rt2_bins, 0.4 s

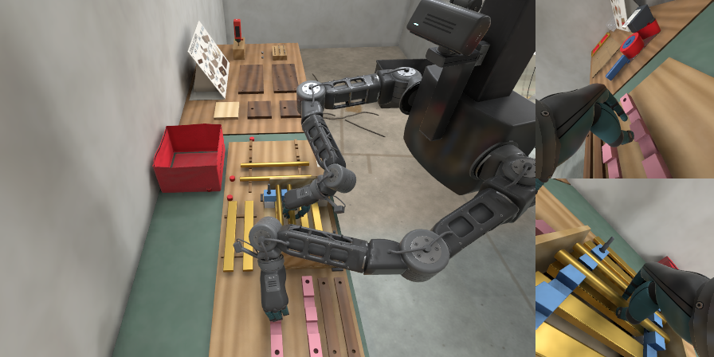R 524 -12 864, 6 -19 -98, 96 -24 11, 6, tips 16 31 124, 16 60 125, 7 45 63, -11 42 56. L 668 261 850, -16 5 -99, -26 -97 0, 11, tips 15 -28 124, 15 -65 125, 6 -43 74, -10 -40 66. Base. Camera 780 605 1698, -19 -68 -70, -96 29 -1

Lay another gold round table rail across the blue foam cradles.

0 128 128 130 128 128 128 235 127 119 130 126 137 130 128 128 128 128 128 128 128 128 128 128 128 128 225 128 128 128 128 128 128 128 128 128 128 128 128 128 128 128
